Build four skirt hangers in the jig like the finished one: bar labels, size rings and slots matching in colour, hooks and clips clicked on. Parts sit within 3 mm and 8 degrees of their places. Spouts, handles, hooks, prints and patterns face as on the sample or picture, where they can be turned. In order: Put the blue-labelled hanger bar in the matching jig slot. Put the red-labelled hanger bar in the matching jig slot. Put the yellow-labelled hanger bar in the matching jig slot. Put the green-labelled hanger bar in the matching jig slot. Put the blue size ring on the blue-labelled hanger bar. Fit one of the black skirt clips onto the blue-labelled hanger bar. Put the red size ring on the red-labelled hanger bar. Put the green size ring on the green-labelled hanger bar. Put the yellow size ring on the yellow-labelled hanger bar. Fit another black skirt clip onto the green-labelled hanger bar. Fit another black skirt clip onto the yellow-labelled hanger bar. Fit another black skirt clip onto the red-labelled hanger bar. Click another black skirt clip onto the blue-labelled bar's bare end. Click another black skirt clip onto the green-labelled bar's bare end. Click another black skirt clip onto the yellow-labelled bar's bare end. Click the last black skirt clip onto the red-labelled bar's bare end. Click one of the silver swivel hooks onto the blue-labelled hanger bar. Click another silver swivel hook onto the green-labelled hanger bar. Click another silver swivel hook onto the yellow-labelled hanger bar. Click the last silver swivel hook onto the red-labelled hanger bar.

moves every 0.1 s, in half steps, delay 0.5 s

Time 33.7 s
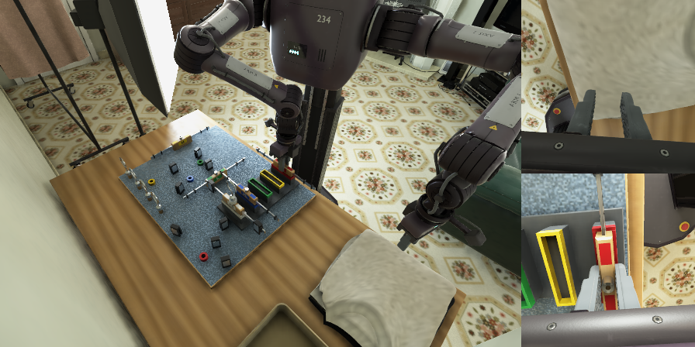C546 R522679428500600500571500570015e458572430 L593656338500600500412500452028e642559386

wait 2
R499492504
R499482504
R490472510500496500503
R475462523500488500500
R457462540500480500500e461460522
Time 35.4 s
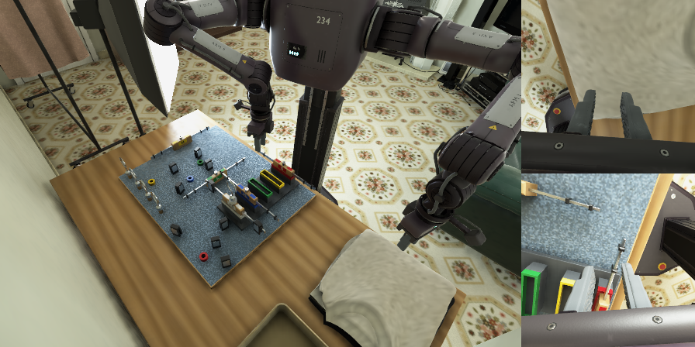C546 R496669448500600500535500594030e432562452 L593656338500600500412500452028e642560386

R416504542500464502500e511506662
R415506537500464502500
R415508535500464500500
R414508531500464500500
R415508527500464502500
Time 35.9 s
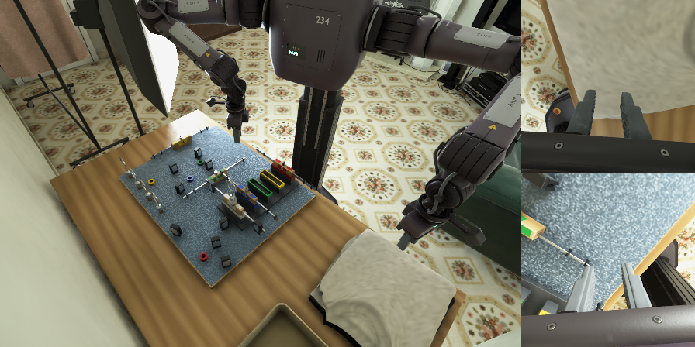C546 R476670459501600500505500600030e418570490 L593656338500600500412500452028e643560386

R413508527500464502500
R411510524500464500500
R412512520500464500500
R410514518500462500500
R415514517500466502500
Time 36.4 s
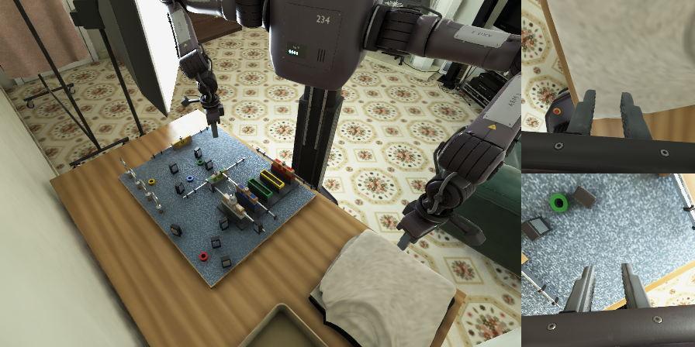C546 R450672469500600500468500595030e427568531 L593656338500600500412500452028e642560386

R426516513500472502500
R445514509500478500500
R466512505500486500500
R483510503500492502500
hold
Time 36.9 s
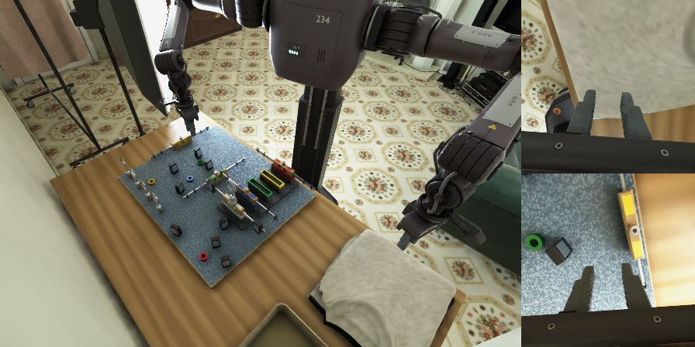C546 R425676474500600500438500579030e431567538 L593656338500600500412500452028e642560386

hold
hold
hold
hold
R502498500
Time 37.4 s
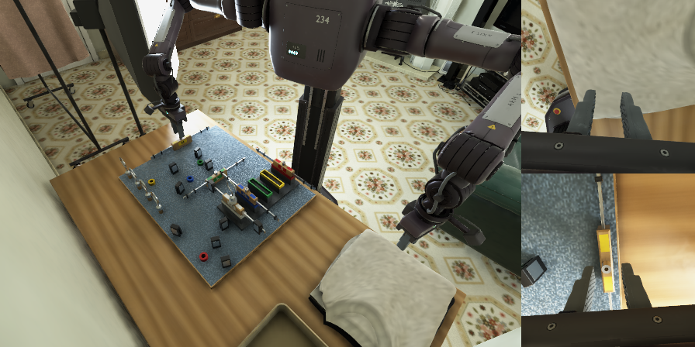C546 R416679475500600500429500570030e429568536 L593656338500600500412500452028e642560386

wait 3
R504512501
R506524501
R504534501
R502540500
R502534500
R502520500
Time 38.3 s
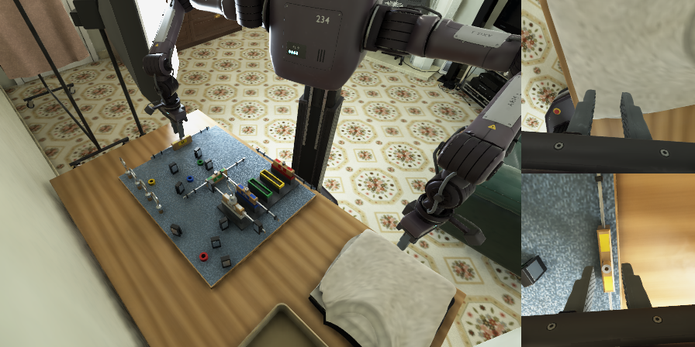C546 R416680475500600500429500570030e429568535 L593656338500600500412500452028e642560386

R502510502
hold
hold
R500498500500502500470
R500498500
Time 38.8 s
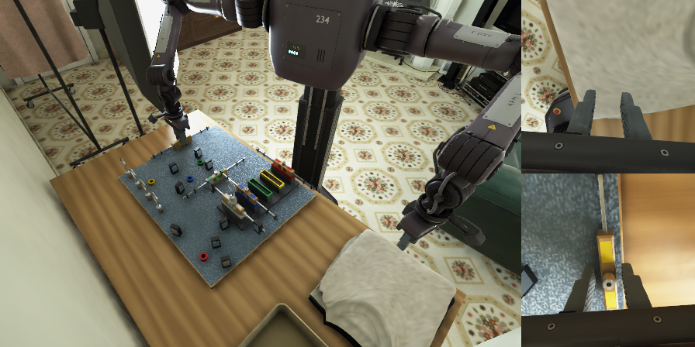C546 R417689475500600500429500570030e426569530 L593656338500600500412500452028e642560386

hold
hold
hold
hold
hold
hold
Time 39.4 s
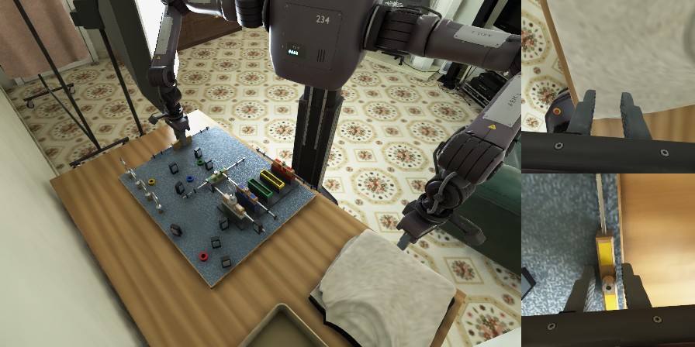C546 R417689475500600500430500571030e426569529 L593656338500600500412500452028e642560386

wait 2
R502488502
R504474501500498500500
R516458491500492500500
R530446482500486500500
R551446472500476502500
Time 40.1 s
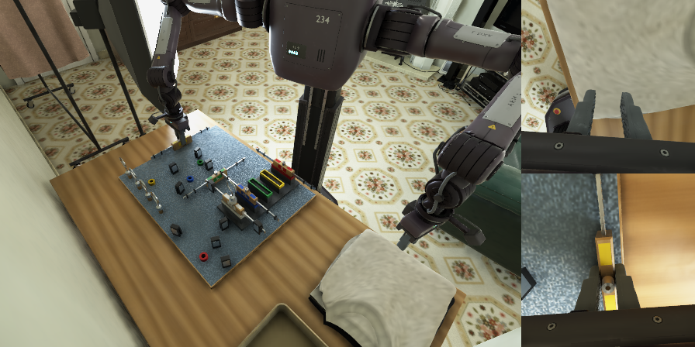C546 R417689475500600500430500571015e426569530 L593656338500600500412500452028e642560386

R568454459502468502500
R573464454502466502500
R575474454502464502500
R575482456502464502500
R575484456500466502500e472504429
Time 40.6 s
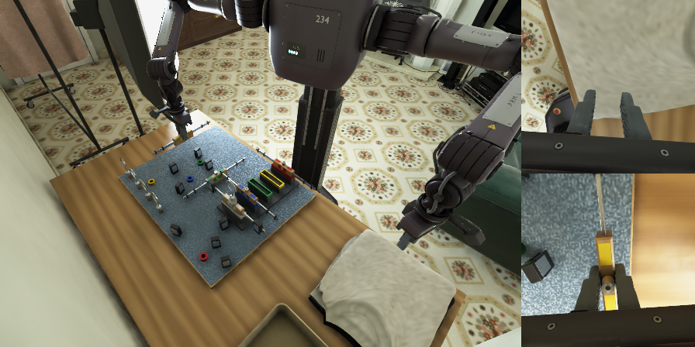C546 R424678471499600500422500562015e428568533 L593656338500600500412500452028e642560386

R574486458500466502500
R573488456500464502500
R577492457500464500500
R575494456500466502500
R573496456500466502500e500506384
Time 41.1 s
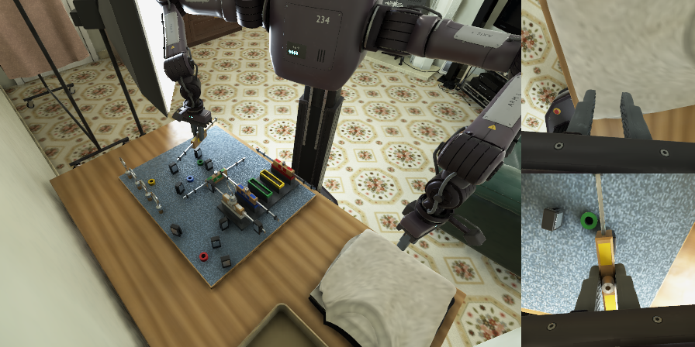C546 R442672460497600501407497536015e423569524 L593656338500600500412500452028e642560386

R575496456500464502500
R575496456500464502500
R575498456498466502500
R575500456498466502500e538492385
R575502456498464502500e548486388
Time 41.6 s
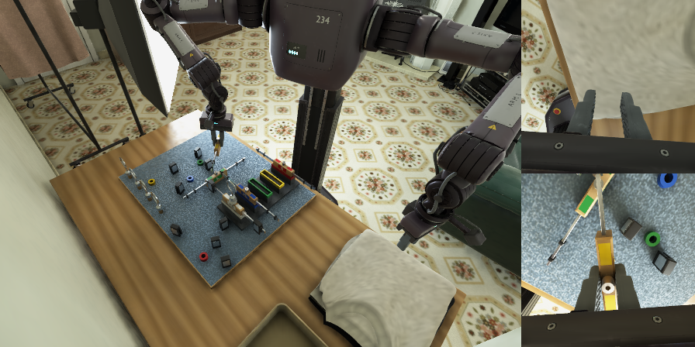C546 R463669447494600499400494502015e418571498 L593656338500600500412500452028e642560386

R573504456498464502500e553496403
R575504456498466500500e561496413
R573506456498466502500e569488414
R570508458498464502500e569492427
R563510462498468500500e558504447
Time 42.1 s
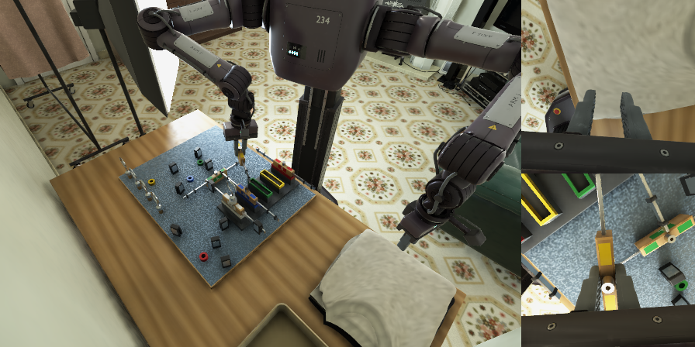C546 R486669433493600496407492465015e427571460 L593656338500600500412500452028e642560386

R553510470498476500500e549512461 Le495498495
R535510481498484500500
R520510490498490500500
R509508498
hold
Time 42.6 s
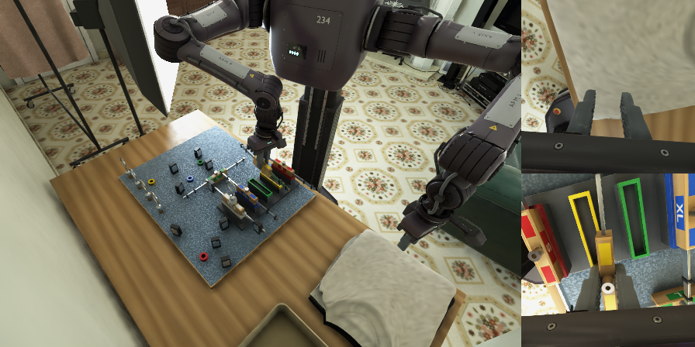C546 R504671421493599492422490439015e442570441 L593656338500600500412500452028e642560386

R500498502500500500500
hold
hold
hold
R497498504
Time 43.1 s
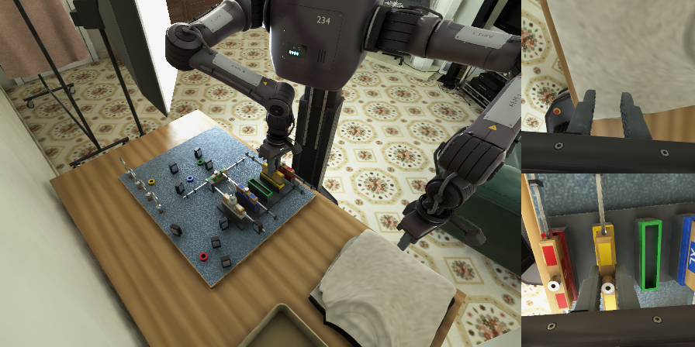C546 R511674417494599491429489430015e450573434 L593656338500600500412500452028e642560386

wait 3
R499504504
R499510504
R500510502
R500508502
R498504508
R497502514
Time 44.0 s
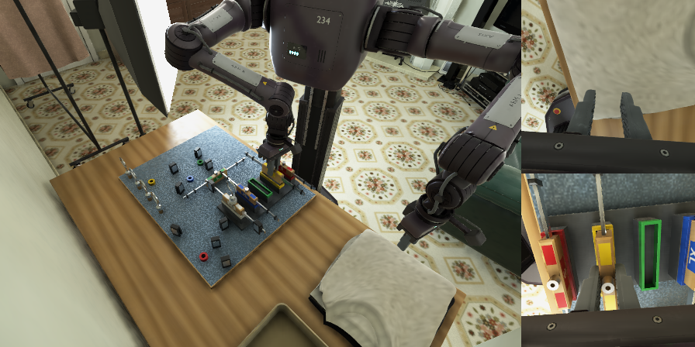C546 R511675417494599491429489430015e450573434 L593656338500600500412500452028e642560386

R498504510
R498504508504500499500
R499508506509500496500
R497510504512500492500
R498508502512500492500
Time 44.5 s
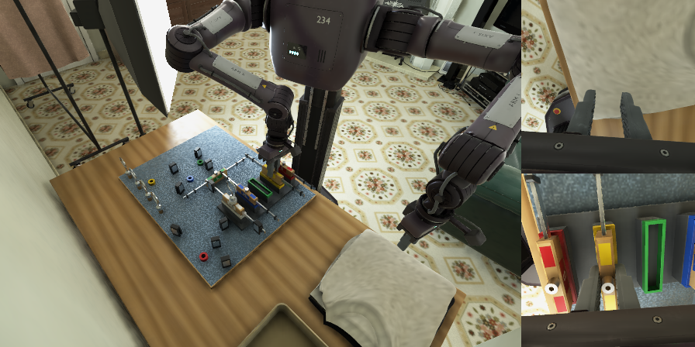C546 R511677418494599490429489430015e450574435 L593656338500600500412500452028e642560386

R500506502509500494500
hold
R500500502
hold
hold
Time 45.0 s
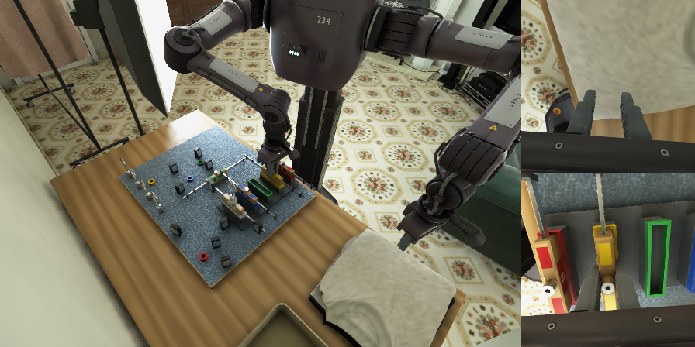C546 R511679417498600497429496430015e449575436 L593656338500600500412500452028e642560386

R500500502500500500512
hold
hold
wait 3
R499494504
R499482504
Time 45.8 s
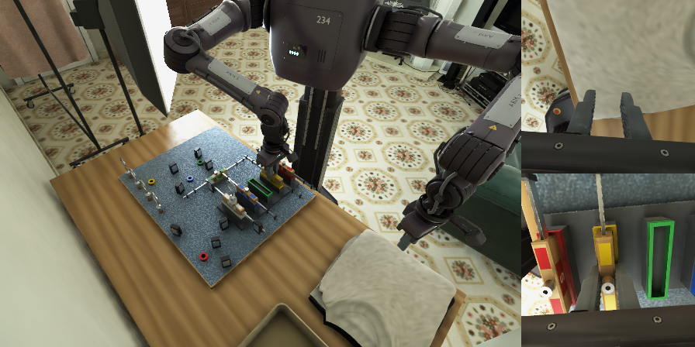C546 R511679417500600500429500430016e448576436 L593656338500600500412500452028e642560386

R495464505500504500500
R488446510500510500500
R476442517500518500500
R466450528500528500500
R459464530500534500500
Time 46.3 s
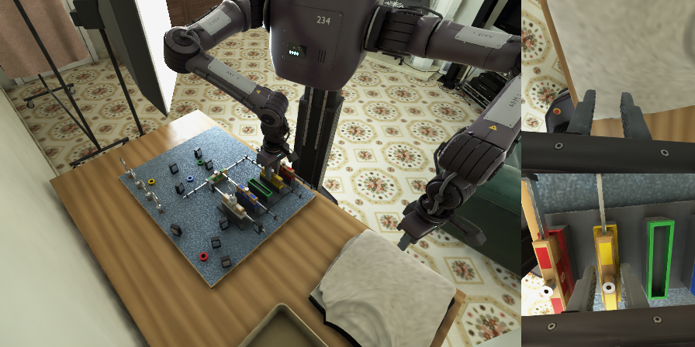C546 R511678417500600500429500430027e448575436 L593656338500600500412500452028e642560386

R457476528500536500500
R456484524500536500500e466482536
R457490522500534500500e472472535
R457494520500534500500e474476535
R456496517500536500500e473486539
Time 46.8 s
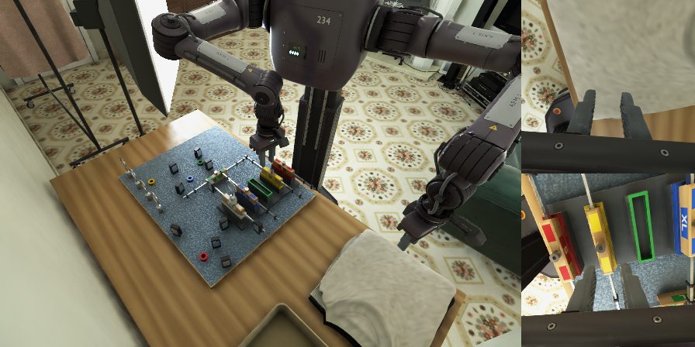C546 R503664422500600500416500446027e439568444 L593656338500600500412500452028e642560386

R456500513500536500500e475498540
R455502511500536500500
R455504509500536500500
R456504505500534500500
R456508503500534500500
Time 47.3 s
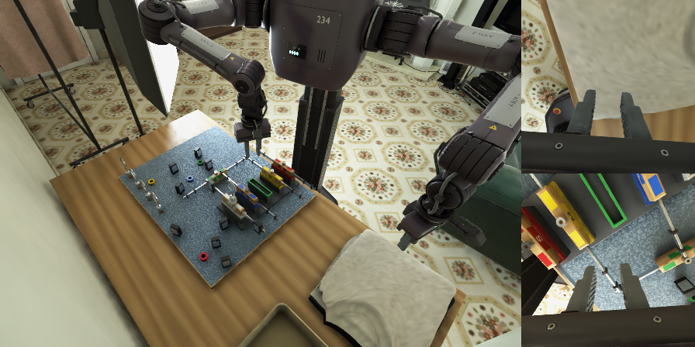C546 R493662427500600500403500474027e432563453 L593656338500600500412500452028e642560386

R455510499500536500500
R454510496500536500500
R454512494500536500500
R455514491500536500500
R455518489500534502500
